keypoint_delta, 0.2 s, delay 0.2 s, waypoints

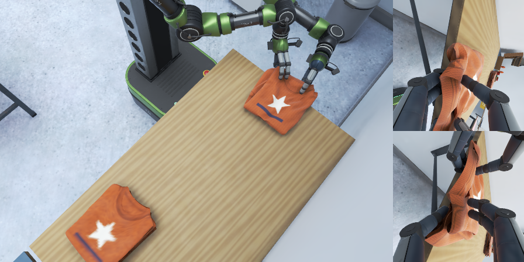R 338 1071 633, 11 53 -84, 7 -85 -52, 32, tips 0 -25 146, 12 24 147, -12 24 146. L 413 1072 567, -41 57 -71, -29 -82 -49, 8, tips 0 11 143, 12 -14 145, -12 -14 145. Base. Camera 1102, 0 94 35, 100 -1 0

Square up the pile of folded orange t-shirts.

R497504501502488494500512508t500508500i500492500m500493500 L499501499503507505498494497t500489496i500509497m500509498 B500500500
